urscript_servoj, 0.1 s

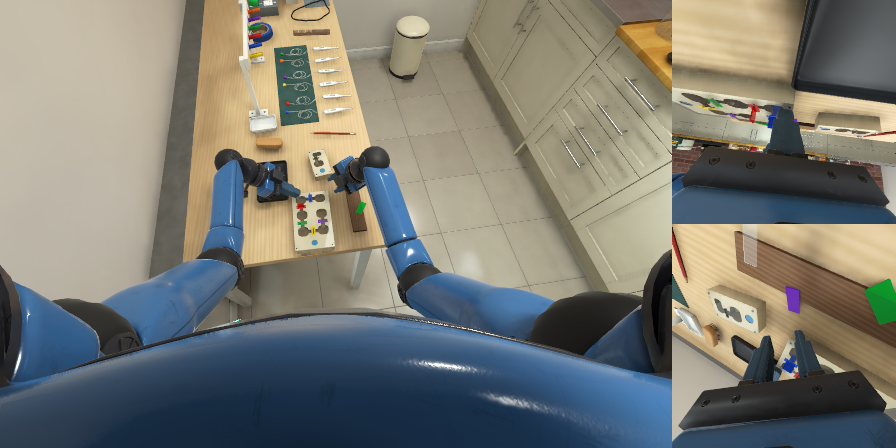R joints -14 17 82 20 -76 -114, 591 -7 67, 29 42 -86, -72 -49 -48, 31. L joints 7 23 64 44 -92 -96, 569 124 48, 1 -70 -72, 100 2 0, 0. Torso joints 737. Camera 91 -1 821, 43 -1 -90, -1 -100 0
servoj([-0.2499, 0.2968, 1.4318, 0.3574, -1.3248, -1.9843]) # right
rq_move(171) # right
servoj([0.1299, 0.3984, 1.1237, 0.7644, -1.6119, -1.6839]) # left
rq_move(255) # left
set_torso([0.737])

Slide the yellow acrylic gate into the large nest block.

servoj([-0.2403, 0.2037, 1.5151, 0.2149, -1.1263, -2.2876]) # right
servoj([0.1288, 0.3994, 1.1187, 0.7626, -1.6090, -1.6853]) # left
